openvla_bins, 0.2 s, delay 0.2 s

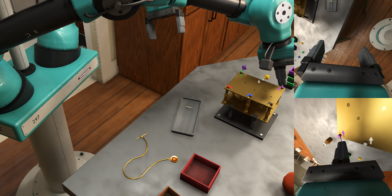R 373 -53 771, 34 84 42, -84 8 53, 0. L 63 -213 915, 17 98 14, -87 8 49, 94. Camera 564, 1 -77 -64

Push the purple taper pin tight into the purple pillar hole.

125 131 124 128 128 128 0 128 128 128 128 128 128 255
